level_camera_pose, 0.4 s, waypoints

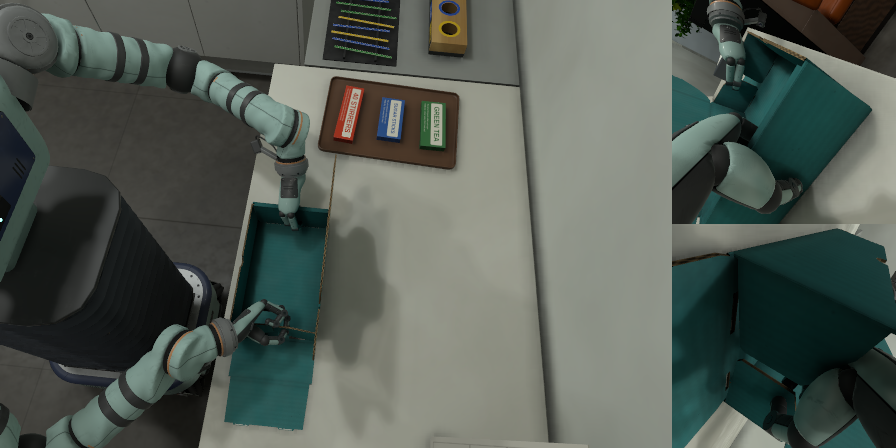R -57 889 197, 89 41 -20, 20 6 98, 0, tips 15 31 90, 16 43 91, 5 38 53. L -56 914 436, 19 98 -4, 9 3 100, 5, tips 10 -32 103, 17 -49 104, 4 -50 104. Base. Camera 941, 3 91 42, 100 -3 0
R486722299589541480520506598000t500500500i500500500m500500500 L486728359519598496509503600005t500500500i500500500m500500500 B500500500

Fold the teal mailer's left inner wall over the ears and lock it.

R480722314589541479520506598000t502512493i503488491 L480729374519598495510503599000t503490496i500509497m500502499
